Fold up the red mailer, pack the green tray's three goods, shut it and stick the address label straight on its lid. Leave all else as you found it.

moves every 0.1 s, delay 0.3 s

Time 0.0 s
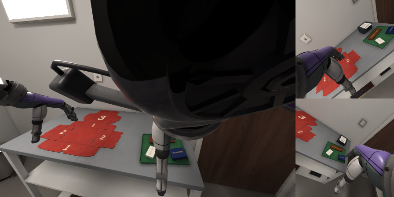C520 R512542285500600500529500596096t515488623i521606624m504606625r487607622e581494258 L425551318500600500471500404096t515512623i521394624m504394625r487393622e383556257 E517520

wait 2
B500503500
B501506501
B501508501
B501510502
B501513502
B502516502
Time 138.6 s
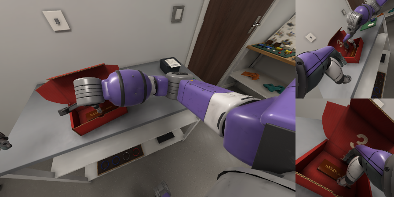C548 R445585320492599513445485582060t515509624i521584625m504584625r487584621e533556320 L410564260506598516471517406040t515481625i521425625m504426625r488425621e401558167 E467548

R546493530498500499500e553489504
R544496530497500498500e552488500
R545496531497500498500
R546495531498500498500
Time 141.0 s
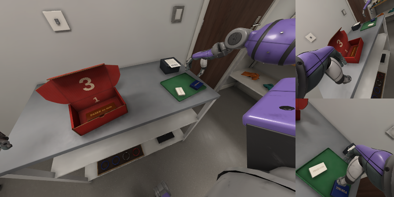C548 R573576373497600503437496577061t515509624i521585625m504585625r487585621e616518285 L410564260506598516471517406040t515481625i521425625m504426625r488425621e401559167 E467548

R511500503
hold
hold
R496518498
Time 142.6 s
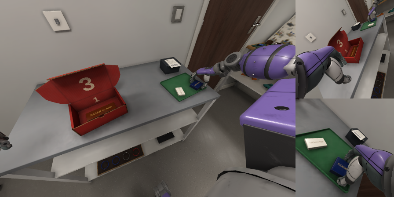C548 R584602375498600502435497576061t515509624i521585625m504585625r487585621e613524291 L410564260506599516471517406040t515481625i521425625m504426625r488425621e401558167 E467548

Ri500495500m500495500r500495500
Rt500505500i500495500m500495500r500495500
Rt500501500i500499500m500499500r500495500
Rt500506500i500498500
Rt500512499i500496499m500499499r500499500
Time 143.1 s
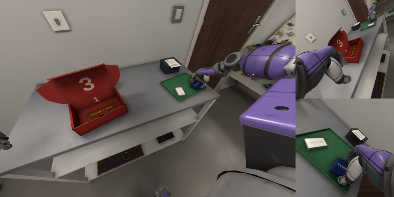C548 R584602375498600502435497576052t515513624i521580625m504580625r487580621e613524291 L410564260506599516471517406040t515481625i521425625m504426625r488425621e401558167 E467548

Rt500515498i500494499m500497499
hold
Ri500492500m500495500
hold
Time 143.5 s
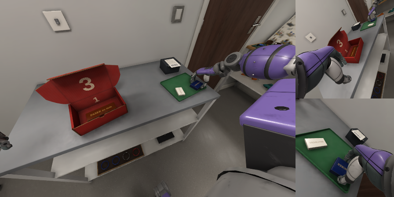C548 R584602375498600502435497576051t516514624i521580625m504580625r487579622e613524291 L410564260506599516471517406040t515481625i521425625m504426625r488425621e401558167 E467548

hold
R500489500t500513499
R500476500
R500461500
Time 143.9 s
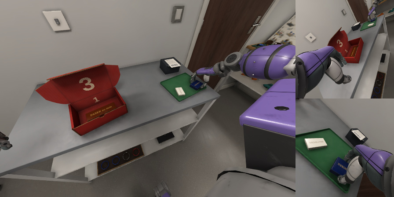C548 R584602375498600502435497576050t516514624i521579626m504579626r487580622e613524291 L410564260506599516471517406040t515481625i521425625m504426625r488425621e401558167 E467548

R499452499e506491489
R489450497e506493487
R478456493500501500500e504492491
R465473489500502500500
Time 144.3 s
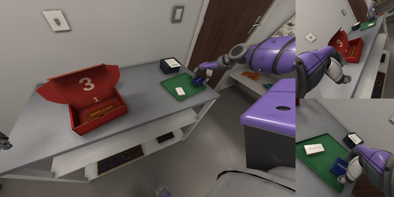C548 R584587374498600502435497576050t515514624i521579626m504579626r487579622e615520287 L410564260506599516471517406040t515481625i521425625m504426625r488425621e401558167 E467548

R454488486500502501500
R449496485501501501500
R447499485501501501500
R449500485501502502500
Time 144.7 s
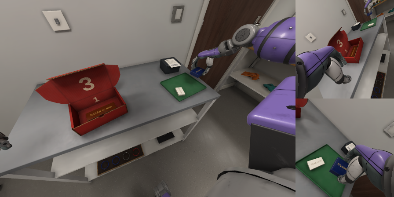C548 R570574370498600503436497577050t515514624i521579626m504579626r487579622e617517284 L410564260506599516471517406040t515481625i521425625m504426625r488425621e401558168 E467548

R448500484501502502500
R449500484501502501500
R448501485501502501500
R448501485500502502500
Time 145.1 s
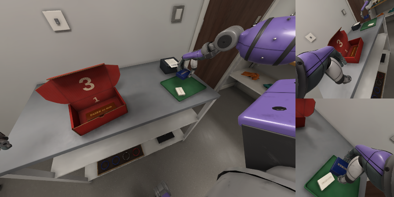C548 R548574364497600505438494578050t515514624i521579626m504579626r487579622e615518288 L410564260506599516471517406040t515481625i521425625m504426625r488425621e401558167 E467548

R448501485500502502500
R448501484501502501500
R449502485e471525530
R448502484501502501500
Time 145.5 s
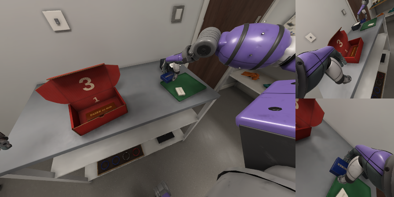C548 R525574357495600506441493580050t515514624i521579626m504579626r487579622e608527298 L410564260506599516471517406040t515481625i521425625m504426625r488425621e401558167 E467548

R448502484501502501500
R450503483501502501500
R450503482502501501500
R450503479502501501500
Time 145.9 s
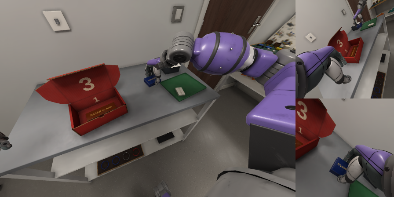C548 R503575350495600507443491582050t515514624i521579626m504579626r487579622e594538311 L410564260505599516471517406040t515481625i521425625m504426625r488425621e401558167 E467548

R452504477502501501500e451517517
R454505475502500501500e452514513
R455505472503500502500e452515509
R455506470503500502500e450516505
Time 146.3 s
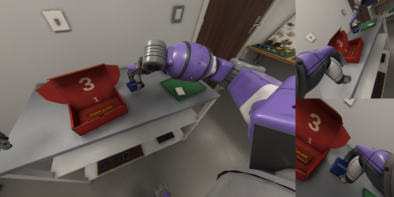C548 R485576343493599510445488583050t515514624i521579626m504579626r487579622e579546318 L410564260506599516471517406040t515481625i521425625m504426625r488425621e401558167 E467548

R457506471503500502500e450514502
R460510475e455512499
R465515482499500500500
R475523494496500498500
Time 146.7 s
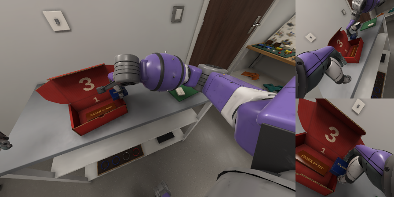C548 R463579329491599514445483582050t515514624i521579626m504579626r487579622e552554322 L410564260506599516471517406040t515481625i521425625m504426625r488425621e401558167 E467548

R486529504494500496500
R494526507495499497500
R497519504496499498500
R499516502497500498500t499513498i499493499m500496499r501498500
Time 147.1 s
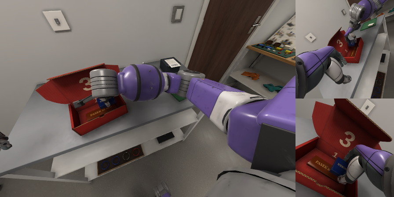C548 R452587325493599511445487583050t515514624i521579626m504579626r487579622e541557321 L410564260506599516471517406040t515481625i521425625m504426625r488425621e401558168 E467548

R499514501497500499500
R500513501498500499500
R500512501498500498500t500510499i500495499m500497499
R500507500t500503500i500498500m500499500r500499500
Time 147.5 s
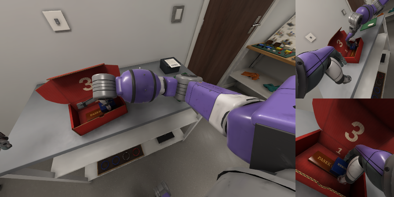C548 R451596327497600504444495583050t515514624i521579626m504579626r488579622e540561319 L410564260506599516471517406040t515481625i521425625m504426625r488425621e401558167 E467548

Rt500499500i500501500m500501500r500501500
Rt500499500i500501500m500501500r500502500
Rt500499500i500502500m500502500r500503500
Rt500498500i500502500m500503500r500503500
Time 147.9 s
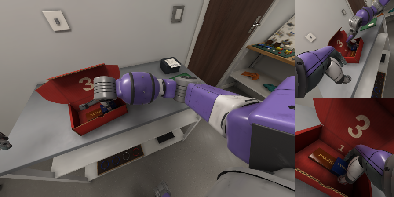C548 R451599327499600503444497583053t515512624i521581625m504581626r488580622e540562318 L410564260506599516471517406040t515481625i521425625m504426625r488425621e401558167 E467548

Rt500494500i500506500m500506500r500505500
Rt500495500i500505500m500505500r500505500
R500500500
hold
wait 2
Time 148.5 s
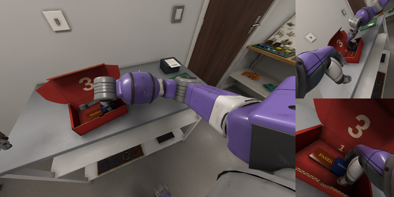C548 R451599327499600503444497583064t515507624i521586625m504586626r488586622e540562318 L410564260506598516471517406040t515481625i521425625m504426625r488425621e401558167 E467548

R501481499502500502500e501491505
R504463498505500504500e503485508
R514456496508500506500e513484508
R526461497509500506500t500497500i500503500m500503500r500503500
R536473509t500493500i500507500m500507500r500507500
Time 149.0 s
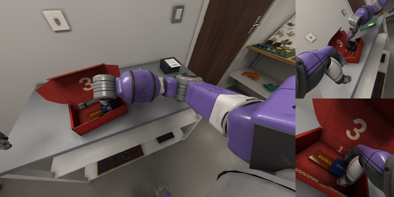C548 R452591326496600506444492583064t515507624i521586625m504587625r488587622e541559320 L410564260506598516471517406040t515481625i521425625m504426625r488425621e401558167 E467548

R543485522500501500500
R544492530497501498500
R545493531497500497500e550482496
R546494529497501498500e550480493
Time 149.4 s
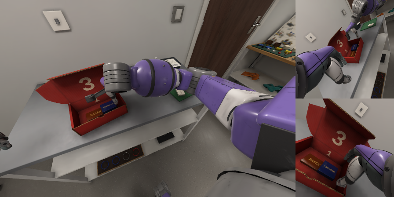C548 R463579329490598514445482582073t515503625i521591626m504591626r488592622e550555322 L410564260506598516471517406040t515481625i521425625m504426625r488425621e401558168 E467548

R547495526497503498500e547480490
R548497522497505498500
R551497520498506499500
R552499516498508499500
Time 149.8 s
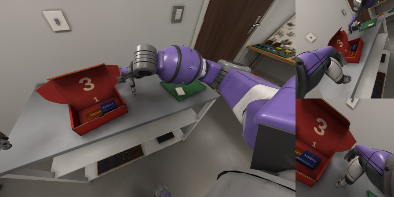C548 R485576342494599510447488584078t515500624i521593625m504593625r488594622e576546319 L410564260506598516471517406040t515481625i521425625m504426625r488425621e401558167 E467548

R552499513498509499500
R551500511498509499500
R552501511498510499500
R553502511498510499500
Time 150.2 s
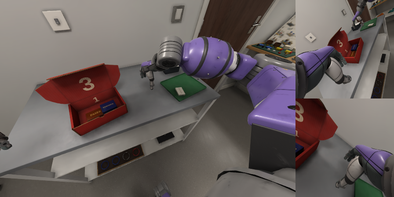C548 R507576350496600507456492590078t515500624i521593625m504593625r488594622e595538310 L410564260506598516471517406040t515481625i521425625m504426625r488425621e401558167 E467548

R553502511499510500500
R552502511499510500500
R552503511498509499500
R553503512498509499500
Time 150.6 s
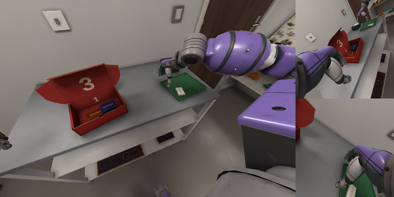C548 R530576354498600505469494595078t515500624i521593625m504593625r488594622e608527298 L410564260506598516471517406040t515481625i521425625m504426625r488425621e401558167 E467548

R550503511498509499500e512483477
R532502507499506499500
hold
hold
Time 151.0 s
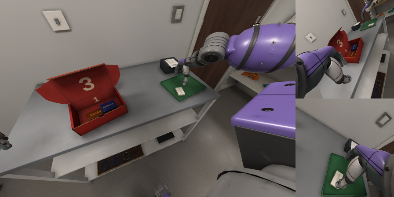C548 R552578359499600503483497598078t515500624i521593625m504593625r488594622e615517287 L410564260506598516471517406040t515481625i521425625m504426625r488425621e401558167 E467548

hold
R500500500
hold
R497509500
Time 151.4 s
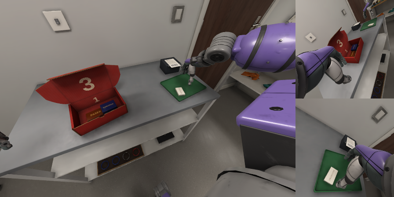C548 R555578360500600502484497599078t515500624i521593625m504593625r488594622e616516286 L410564260506598516471517406040t515481625i521425625m504426625r488425621e401559167 E467548

R493526499500499500500
R491537499
R492538499500499500500
R494533499500499500500
R497528499
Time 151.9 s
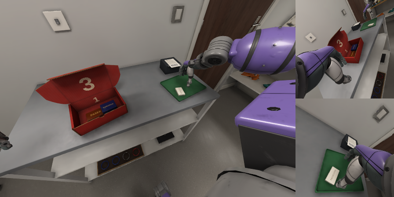C548 R553585359500600502483498599078t515500624i521593625m504593625r488594622e614519289 L410564260506598516471517406040t515481625i521425625m504426625r488425621e401559168 E467548

R499523500
R500518500
R500512500
R500506500
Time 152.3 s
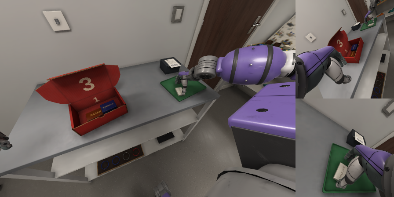C548 R551599359500600502482498598078t515500624i521593625m504593625r488594622e612523293 L410564260506599516471517406040t515481625i521425625m504426625r488425621e401559167 E467548

hold
hold
Rt500505500i500495500m500495500r500495500
hold
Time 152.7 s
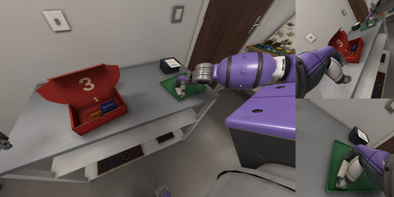C548 R551603359500600502483498598078t515500624i521593625m504593625r488594622e612524293 L410564260506599516471517406040t515481625i521425625m504426625r488425621e401559167 E467548

Rt500505500m500495500
Rt500504500i500495500m500495500r500495500
Rt500504500m500495500r500495500
Rt500504500i500495500m500495500r500495500
